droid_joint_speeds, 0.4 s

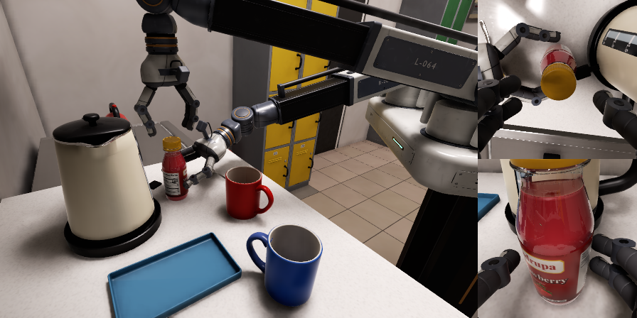R joints -31 77 206 69 -28 13, 693 335 53, 49 79 -37, 85 -52 0, 64, tips 0 -43 145, 12 38 147, -12 38 147. L joints 15 102 262 0 -102 -144, 697 340 183, 0 0 -100, 63 78 0, 66, tips 0 42 146, 12 -41 147, -12 -41 147. Torso joints 690. Camera 439 823 364, 19 -88 -44, -98 -22 2

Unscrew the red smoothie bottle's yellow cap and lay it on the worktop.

[0.00, 0.00, 0.000, 0.00, 0.00, 0.00, 0.61, 0.000, 0.013, 0.000, 0.000, -0.014, 0.000, 0.000, -0.014, 0.000, 0.00, -0.02, -0.003, 0.00, 0.02, 0.00, 0.48, 0.000, 0.000, 0.000, 0.000, 0.000, 0.000, 0.000, 0.000, 0.000, 0.000]
